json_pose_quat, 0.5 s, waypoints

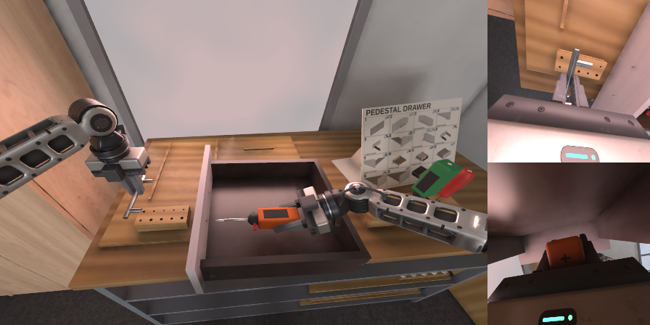R 389 -124 91, 4 91 -41, -100 5 0, 42. L 473 241 161, 0 0 -100, -3 -100 0, 11. Base. Camera 124 -8 540, 75 -8 -66, -10 -99 0
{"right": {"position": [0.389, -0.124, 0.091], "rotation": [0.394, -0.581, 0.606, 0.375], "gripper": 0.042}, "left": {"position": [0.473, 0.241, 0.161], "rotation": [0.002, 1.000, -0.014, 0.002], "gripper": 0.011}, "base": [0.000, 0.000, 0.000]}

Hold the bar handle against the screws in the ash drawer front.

{"right": {"position": [0.389, -0.124, 0.092], "rotation": [0.400, -0.576, 0.607, 0.374], "gripper": 0.032}, "left": {"position": [0.474, 0.147, 0.135], "rotation": [0.003, 1.000, -0.010, 0.000], "gripper": 0.000}}
